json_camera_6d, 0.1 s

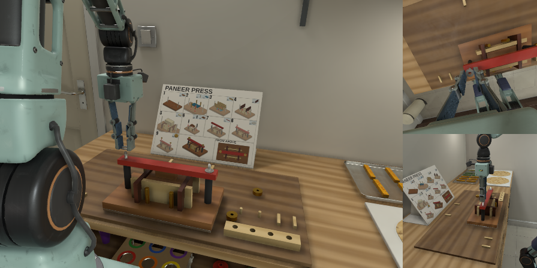R -210 21 718, -3 94 35, 96 12 -23, 23. Base. Camera 466, 3 -94 -35
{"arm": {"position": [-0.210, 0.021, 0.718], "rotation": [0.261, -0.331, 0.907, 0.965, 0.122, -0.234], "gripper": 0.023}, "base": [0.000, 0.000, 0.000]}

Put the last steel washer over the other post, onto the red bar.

{"arm": {"position": [-0.210, 0.026, 0.719], "rotation": [0.262, -0.331, 0.907, 0.965, 0.122, -0.234], "gripper": 0.000}, "base": [0.000, 0.000, 0.000]}
